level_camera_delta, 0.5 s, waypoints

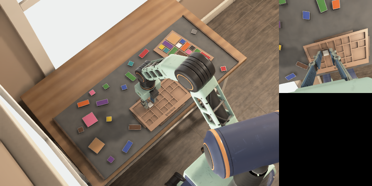R -54 1499 666, 0 100 0, 75 0 66, 32. Base. Camera 1547, -6 90 43, 100 7 0

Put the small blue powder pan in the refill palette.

R400488577500535500500 B500500500
